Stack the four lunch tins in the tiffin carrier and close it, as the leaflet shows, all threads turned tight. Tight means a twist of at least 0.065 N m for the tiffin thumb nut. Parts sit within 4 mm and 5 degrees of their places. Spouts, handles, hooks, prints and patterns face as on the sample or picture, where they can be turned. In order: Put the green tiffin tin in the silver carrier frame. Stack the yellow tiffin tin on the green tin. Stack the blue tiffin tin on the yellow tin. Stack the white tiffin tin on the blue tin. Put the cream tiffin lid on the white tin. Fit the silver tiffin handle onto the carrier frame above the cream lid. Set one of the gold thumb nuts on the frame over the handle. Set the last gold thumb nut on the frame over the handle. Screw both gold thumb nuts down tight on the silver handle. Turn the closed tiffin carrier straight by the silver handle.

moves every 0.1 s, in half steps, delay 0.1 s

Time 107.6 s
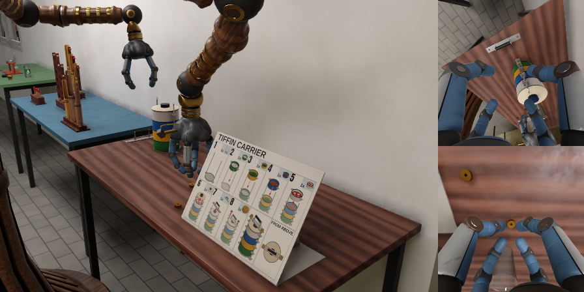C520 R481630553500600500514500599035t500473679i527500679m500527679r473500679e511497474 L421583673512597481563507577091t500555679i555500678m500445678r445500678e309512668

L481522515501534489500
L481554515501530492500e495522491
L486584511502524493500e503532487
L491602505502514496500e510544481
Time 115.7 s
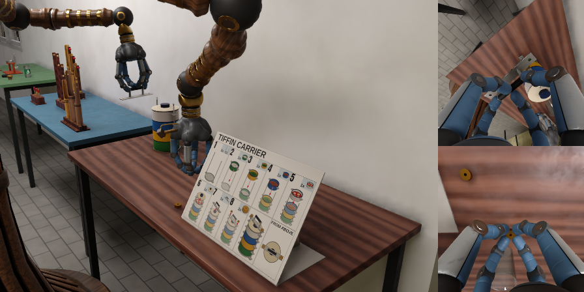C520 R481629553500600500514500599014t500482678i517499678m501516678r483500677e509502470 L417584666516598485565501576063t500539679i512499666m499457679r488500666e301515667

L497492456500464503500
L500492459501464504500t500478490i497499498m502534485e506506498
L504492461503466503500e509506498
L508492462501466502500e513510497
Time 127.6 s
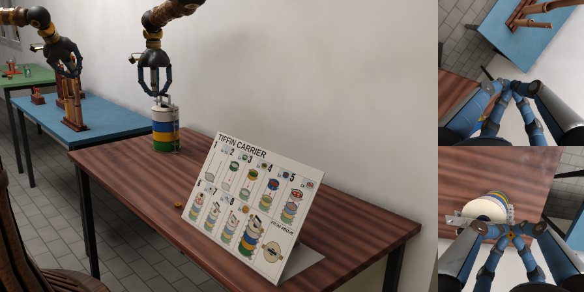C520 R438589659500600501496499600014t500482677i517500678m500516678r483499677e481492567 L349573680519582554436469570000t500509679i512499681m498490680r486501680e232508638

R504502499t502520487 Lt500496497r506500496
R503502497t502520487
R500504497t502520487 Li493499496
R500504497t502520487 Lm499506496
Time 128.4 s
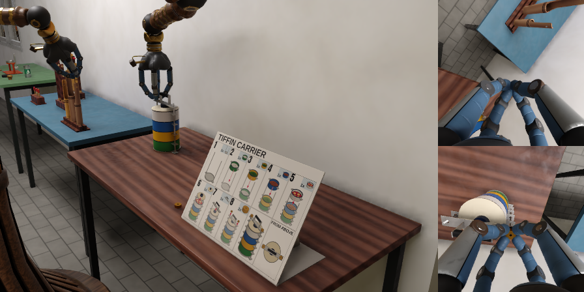C520 R439592660500600501496499600014t500483677i517500678m500517678r483500677e481493567 L349573680519582554436469570000t500510679i512499680m498491679r486501679e232508638

R500498497500514500500t502520487 Lt500496498
R500498497501522502500t502520487e495500507
R500498497500528500500t502520487
R500498497500528500500t502520487 Li494499496
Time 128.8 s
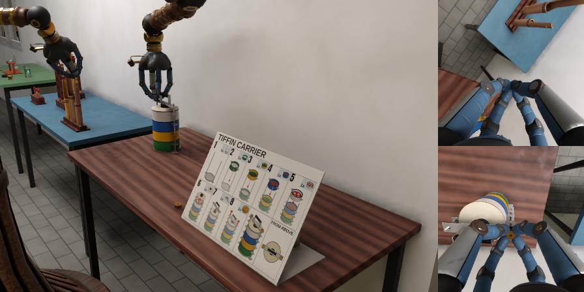C520 R439592660500600500512500599014t500483677i517500678m500517678r483500677e480493568 L349573680519582554436468570000t500510679i512499680m498490680r486501679e232508638

R500498497500526500500t502520487
R500498497502524499500t502520487 Lt500497497
R500498497502518499500t502520487
R500498497500512500500t502520487 Lt500497498m499505497
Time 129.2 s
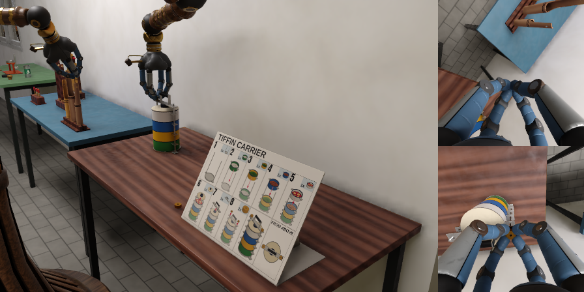C520 R439592660501600500529499596014t500482677i517500678m500517678r483500677e480494567 L349573680519582554436469570000t500510678i512499680m498491679r486501679e232508638

Rt502520487 Lr505500497
R500498497500502500500t502520487m501473482
Rt502520487
Rt502520487
Rt501515491i477498485m501479487r520500488 Li494499497
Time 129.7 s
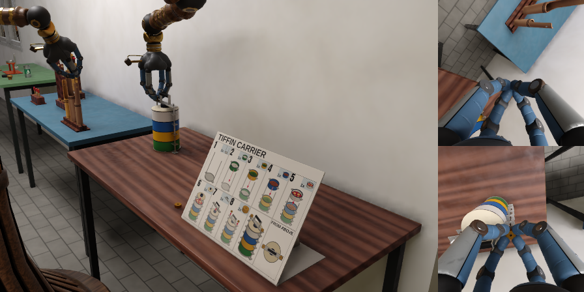C520 R439592660501600500532500595016t500482678i517500678m500517678r482499678e480494567 L349573680519582554436469570000t500510679i512499680m498491679r486502679e232508638

Rt500505497i492499495m500493496r507500496 Lm500505497r505501497
Rt500499500i501500500m500501500r499500500
Rt500499500i501500500r499500500
Rt500499500i501500500m500501500r499500500
Rt500498500i502500500m500502500r498500500 Lt500503500i501499500m500499500r499500500
Rt500494500i506500500m500507500r495500500 Lt500500499i499499500r501500500
Rt500493500i508500500m500508500r494500500
Rt500495501i506500501 Lt500500499i498499499m500501499
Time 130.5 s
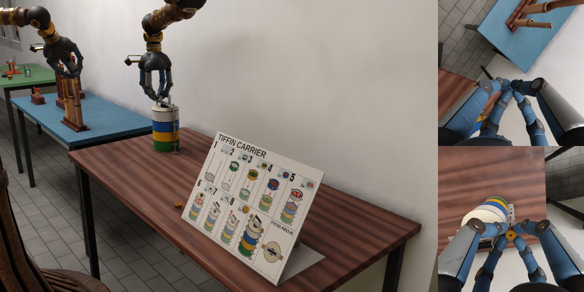C520 R439592660501600500532500595029t500475678i524500678m500524678r476499678e480494567 L349573680519582554436469570003t500511678i513499681m498489679r485502679e232508638

Lt500501500r503500499
Rm500501501r498501501
R500486497 Lt500505500i498499499m500498499r503500499
R500470497 Lt500505500r503500499
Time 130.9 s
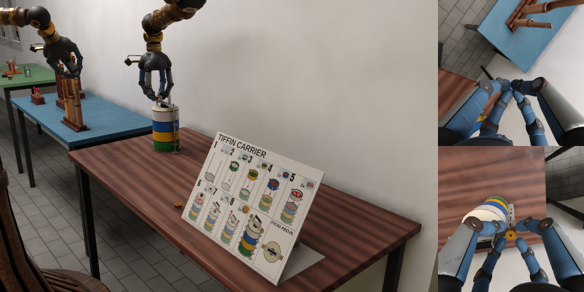C520 R439592660501600500532500595035t500473679i527500679m500527679r474500678e480494567 L349573680519582554436469570004t500513678i513498680m498489679r486502679e232508638

R500446497e506468501 Lt500505500m501497500r504500499
R499426493e510460497 Lt500504500m501497500
R505414478506498498500e527450480 Lt500500498i497499496m501502497r503499497
R508420457515496496500 Lt500490494i485499489m501515490r514499490
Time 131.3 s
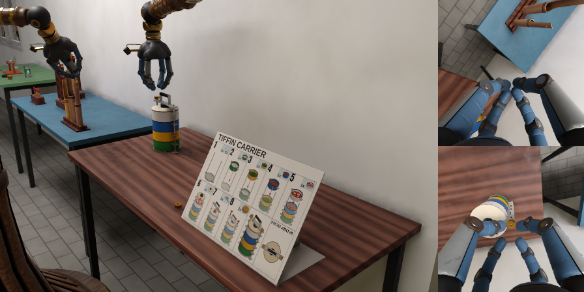C520 R439577658502600502532497595034t500473679i527500679m500527679r473500679e485485565 L349573680519582554436469570014t500519678i511498679m498486678r490502678e232508638

R515458430524494491500 Lt500482490i475499481m501526482r524499482
R520502411528492487500 Lt500484491i476499482m501525483r523499483
R522530401530492486500e563506404 Lt500492495i486498490m502515490r514499490
R522538401533492486500e553516404 Lt500499499i495499497m502506496r505499497
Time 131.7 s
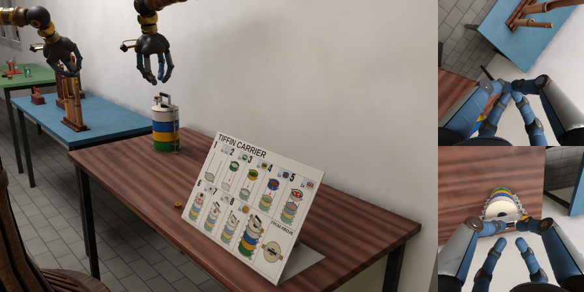C520 R442573644509598520526478594034t500473679i527500679m500527679r473500679e496481551 L349573680519582554436469570005t500513675i507499676m497489676r492502675e232508638

R521540400531492485500e546528402 Lt500504502i503499502m502498501r497498502
R520540398530492486500e539534400 Li503499501r497499501
R520540398525492487500 Lm502500500
R521540397520492486500 Lt500494497i490499494m502510494r509499495
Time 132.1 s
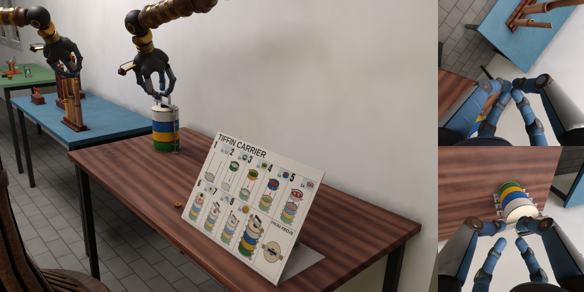C520 R448583620518587545516452586034t500473679i527500679m500527679r473500679e509488523 L349573680519582554436469570012t500517677i511499677m499486677r489501677e232508638

R521540400513492487500e517534411 Lt500485491i479499485m501521485r520499486
R521540400505494488500e515518420 Lt500482488i474499480m501526480r525499481
R524540400498494491500e510504430 Lt500489493i482499487m501519487r517499487
R522542401489494493500e512492439 Lt500496498i492499495m501509495r508500495
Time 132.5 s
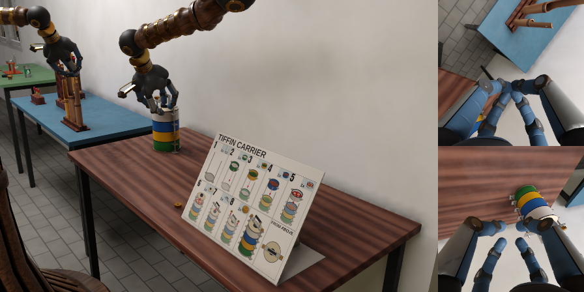C520 R452591601523583551507446584034t500473679i527500679m500527679r473500679e511493508 L349573680519582554436469570005t500513675i507500675m499489675r492501674e232508638

R523540403483494496500e509478454 Lt500502501i500499500m502500500r499500500
R524538403479496497500e508470465 Lt500505502i504499502m502497502r497500502
R525538402476496499500e507462471 Lm502498501
R524540403476494502500 Lt500502501
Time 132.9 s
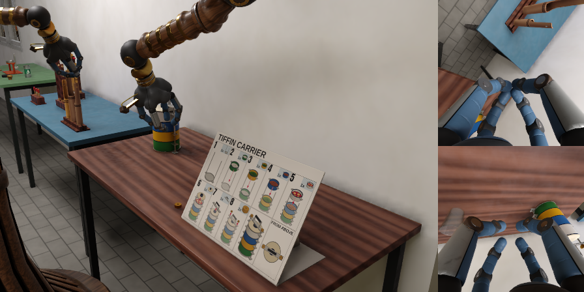C520 R457600580523588542502457590034t500473679i527500679m500527679r473500679e513490495 L349573680519582554436468570012t500517676i511500676m499486677r489501676e232508638

R523540403475494505500e505472452 Lt500493497i491500494m501510494r509500495
R525538402475492505500e501486435 Lt500485492i479500486m501521486r521500487
R525538402477492506500e496502413 Lt500482489i475499481m501526482r526499482
R523540403478492511500e486518392 Lt500489493i483499488m501517488r517499488
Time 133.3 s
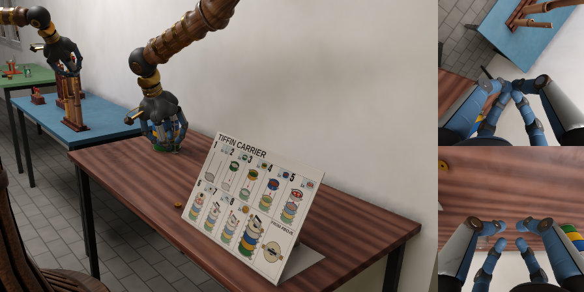C520 R463610555518595525497475597034t500473679i527500679m500527679r473500679e514485478 L349573680519582554436469570005t500513675i508500674m500489675r493501675e232508638

R523540403479492512500e477524387 Lt500496497i492499495m501508495r508499495
R526538403480492511500e471522392 Lt500502501i501499501m501499500r500499500
R525538404480492511500e467520397 Lt500504502i504500503m501496502r496499502
R523540406480492514500e463522408
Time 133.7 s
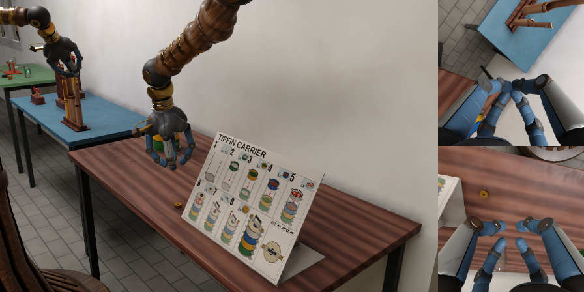C520 R468619534508599511492489599034t500473679i527500679m500527679r473500679e507490452 L349573680519582554436468570011t500516676i510500676m500486676r491501676e232508638

R521540415482492512500e463526421 Li502500501
R517538429486494509500e465530436 Lt500494497i490500494m500511495r509500495
R509532454491496505500e468538451 Lt500485491i477500485m500522486r521500486
R505526478494498502500e481534480 Lt500482489i473499481m500527482r526500482
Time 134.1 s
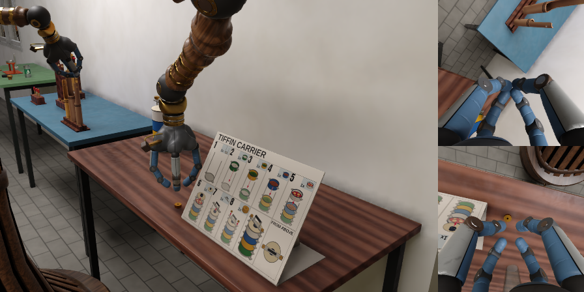C520 R472627518500600502488498599034t500473679i527500679m500527679r473500679e499497437 L349573680519582554436468570007t500514676i508501675m501488675r492501675e232508638

R501516492 Lt500488493i482499488m500518488r518499488
Lt500495497i490499494m499509494r509500494
Lt500502501i499500500m499500500r500500501
Lt500504502i502500502m499497502r497500502
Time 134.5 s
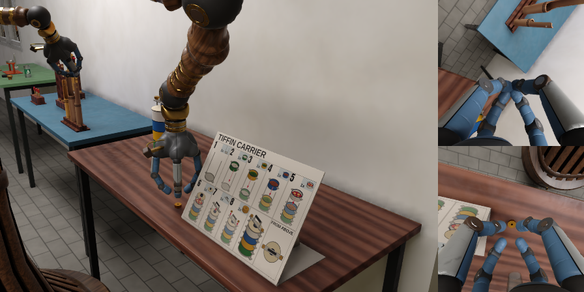C520 R472630517500600500488500599034t500473679i527500679m500527679r473500679e498499436 L349573680519582554436468570008t500515676i509501676m500488675r492501675e232508638

Li502500501m499498501
Lt500501500
R498500501 Lt500493496i490500494m499510494r509500494
Lt500485491i478499486m500522486r521500486
Lt500482489i473499481m500527481r525500481
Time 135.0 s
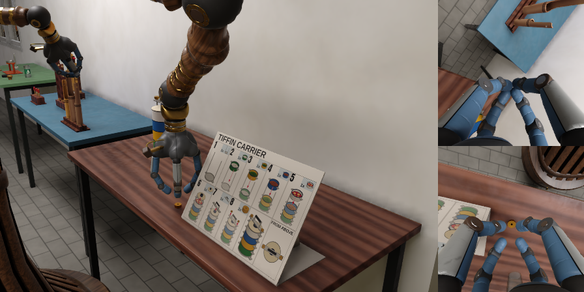C520 R472630517500600500488500599034t500473679i527500679m500527679r473500679e498499436 L349573680519582554436468570008t500515676i508501675m500488675r491501675e232508638

Lt500488493i481500487m500518488r518500488
Lt500495497i490500494m500509494r509500494
Lt500501501i499500500m499500500r501500500
R497500500 Lt500503501i502500501m499497501r497500501
R497506500 Li502500501m499498501
R498514501 Lt500501500
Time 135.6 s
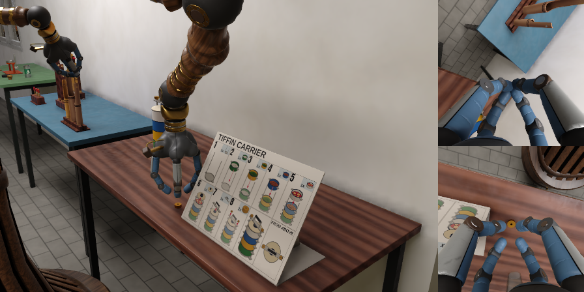C520 R472630517500600500488500599034t500473679i527500679m500527679r473500679e498499436 L349573680519582554436468570011t500516677i509501676m499486676r490501676e232508638

R500528500 Lt500493497i491500495m500510495r509500495
R500538500 Lt500485492i479500486m500522487r521500487
R499538498 Lt500483490i476500483m500524484r524499484
R499532498 Lt500491494i485500490m500514491r514499491
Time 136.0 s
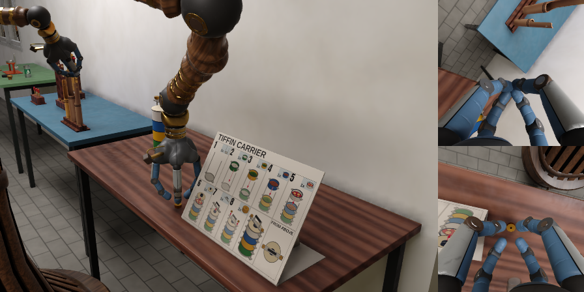C520 R472637518500600500488500599034t500473679i527500679m500527679r473500679e497505438 L349573680519582554436468570006t500514676i507501675m499489675r492502675e232508638

R499524498 Lt500498498i494499496m500505497r505500497
R499518498 Lt500503501i502499501m501497501r497500501
Lt500503501m501498501r498500501
hold
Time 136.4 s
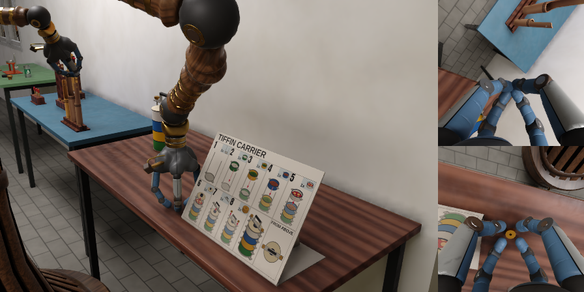C520 R472642518500600500488500599034t500473679i527500679m500527679r473500679e497508439 L349573680519582554436468570011t500517677i509501676m499487676r490502676e232508638

Lt500498499i497500498m501504498r503500498
Lt500489494i485499490m500515491r515500491
Lt500481489i475499481m501525482r525499482
Rt500505500i495500500m500495500r505500500 Lt500485491i478499484m501522485r522499485
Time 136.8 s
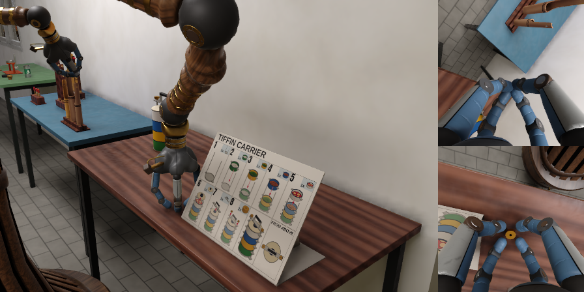C520 R472642518500600500488500599034t500473679i527500679m500527679r473500679e497508439 L349573680519582554436468570006t500514675i507501675m499489675r492502675e232508638

Lt500492496i487500492m500513492r513499492
Rt500505500i495500500m500494500r505500500 Lt500499499i496500498m500504498r504499498
Rt500505500i495500500m500494500r505500500 Lt500503502i503500502m500497502r497499502
Rt500505500i495500500m500495500r505500500 Lt500503501
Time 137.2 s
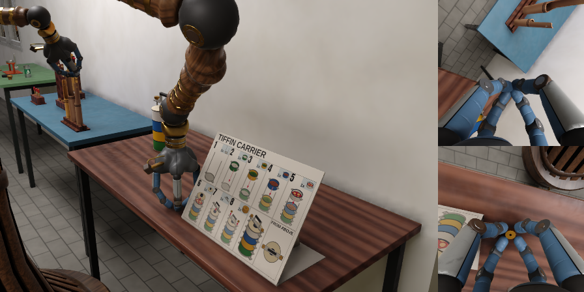C520 R472641518500600500488500599023t500478679i522500679m500522679r478500679e497508439 L349573680519582554436468570009t500515676i508501676m499488676r491502675e232508638

Rt500505500i495500500m500494500r505500500
Rt500500499i494500500m500499500r501500500 Lt500497498i495500497m500505497r505499497
Rt500504498i495500497m500494497r505500497 Lt500488493i483500489m499516489r516499489
R500504497t500511494i486500491m500485491r515500491 Lt500481488i474500480m499526480r526499481
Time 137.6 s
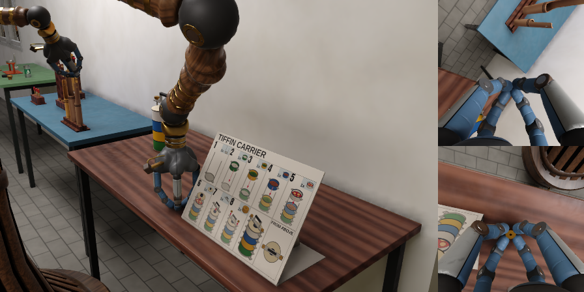C520 R472641518500600500488500599018t500481679i518500680m500519680r480500680e497508439 L349573680519582554436468570010t500516676i508501676m499487676r491501676e232508638

Rt500517491i478500485m501476485r525500485 Lt500485491i478500484m499521485r521499485
R500496497t500518489i475500484m500474483r527500483 Lt500492496i487500492m500512493r512499493
R500484500r526500484 Lt500499499i496500498m500503498r504500498
R500468500 Lt500504502i503499502m500497502r497500502
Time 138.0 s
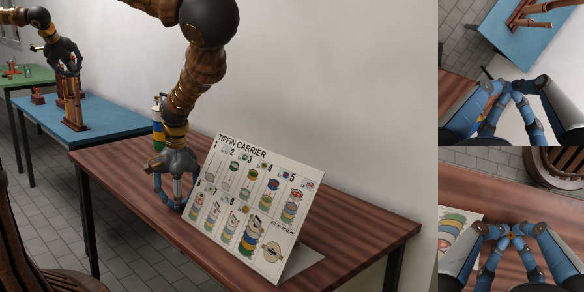C520 R472640518500600500488500599014t500483678i516500678m500517678r482500678e497507438 L350573680519582554436468570008t500514676i507501675m499488675r491501675e232508638

R499450498
R499448498
R499458498 Lt500496498i495499497m501505497r504500497
R497476500 Lt500488493i483499489m501517489r516500489
